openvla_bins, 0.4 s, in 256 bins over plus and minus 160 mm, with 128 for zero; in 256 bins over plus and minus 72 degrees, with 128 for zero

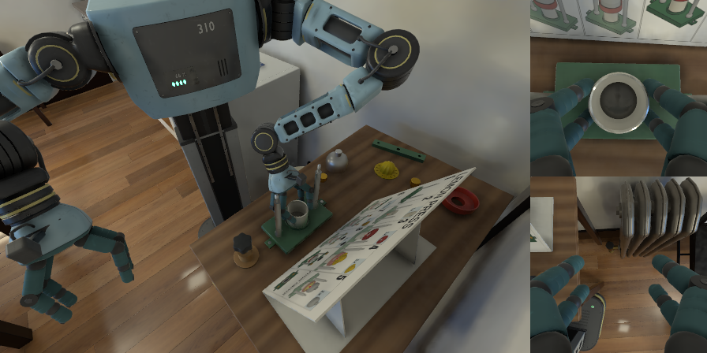R -252 165 365, 36 87 34, -81 47 -36, 69, tips 19 -43 131, 19 42 131, -19 43 131, -19 -42 131. L 88 94 671, 39 86 34, -77 50 -39, 48, tips 19 32 131, 19 -32 131, -19 -32 131, -19 33 131. Base. Camera 620, -7 -68 -73

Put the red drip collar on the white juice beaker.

128 128 128 128 128 128 158 128 128 128 128 128 128 128 128 128 128 128 128 126 120 123 128 128 128 117 128 128 128 128 128 128 128 128 128 128 128 128 128 128 128
